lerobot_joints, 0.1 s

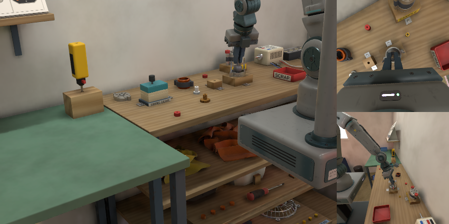R joints 2 14 -2 127 -10 19 -160, 508 -47 890, 33 -9 -94, -26 -96 0, 7. Torso joints 440. Camera -677 889 1252, 83 -44 -35, -48 -87 -4
{"j1.pos": 1.9, "j2.pos": 14.0, "j3.pos": -2.4, "j4.pos": 127.4, "j5.pos": -10.3, "j6.pos": 19.4, "j7.pos": -159.7, "grip.pos": 7, "t1.pos": 440.1}

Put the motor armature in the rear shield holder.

{"j1.pos": 2.1, "j2.pos": 14.3, "j3.pos": -2.3, "j4.pos": 127.4, "j5.pos": -10.1, "j6.pos": 19.2, "j7.pos": -159.9, "grip.pos": 17, "t1.pos": 440.0}
